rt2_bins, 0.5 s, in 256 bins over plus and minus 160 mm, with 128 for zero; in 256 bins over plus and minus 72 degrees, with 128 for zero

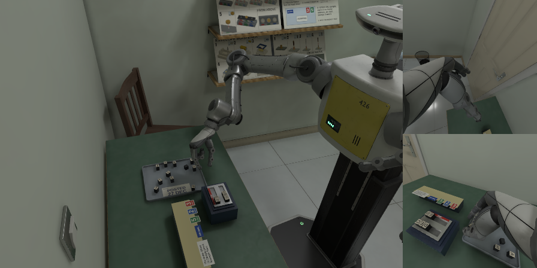R 544 -234 138, 1 48 -88, 100 -2 0, 12, tips 15 30 134, 16 71 136, 7 47 80, -11 43 71. L 501 378 583, 68 -32 -66, -19 -94 27, 104, tips 9 10 133, 25 -112 135, 6 -113 135, -11 -113 131. Base. Camera 888 542 939, -31 -73 -61, -92 39 0

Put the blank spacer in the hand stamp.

0 144 56 106 95 128 140 224 128 128 128 128 128 128 128 128 128 128 128 128 128 128 128 128 128 128 0 128 128 128 128 128 128 128 128 128 128 128 128 128 128 128
